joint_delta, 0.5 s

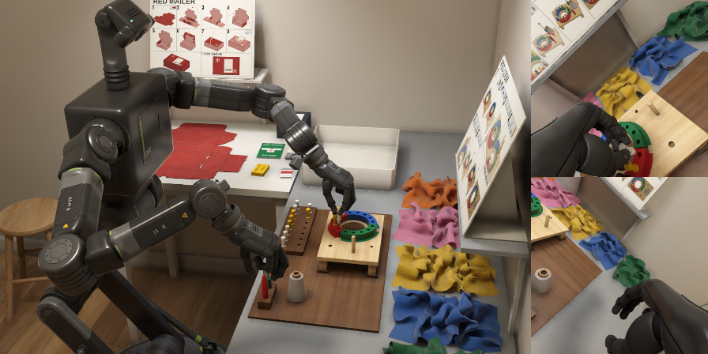R joints 34 67 -22 114 64 -75 22, 456 -351 210, 0 0 -100, 98 18 0, 30, tips 15 24 124, 23 69 126, 6 69 125, -10 40 66, -21 39 59. L joints 75 27 -82 92 43 -71 62, 563 58 143, 2 -1 -100, -99 13 -2, 3, tips 15 -38 124, 24 -55 125, 6 -55 125, -11 -43 56, -22 -42 51. Torso joints 332. Base. Camera 767 -1459 1039, -23 86 -46, 97 23 -5

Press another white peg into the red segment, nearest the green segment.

R500500500500500500500499t500500500m500499500r500500500l499500500 L491495495492489504501497t500490497i499506498m500505498r500500500l501501500 B500500500
